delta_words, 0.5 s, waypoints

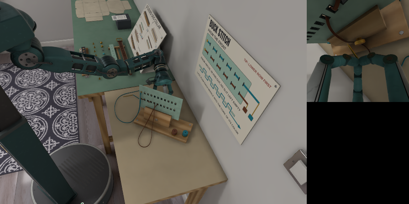R 94 807 738, 15 81 -57, -15 58 80, 0, tips 0 -6 137, 9 5 137, -6 3 137. Base. Camera 889, 3 74 67, 100 -4 0

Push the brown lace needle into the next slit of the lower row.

R left 10 up 9 near 26 tipnear 8 ccw 5 tipleft 11 open 2t500512490i482490485m516490484
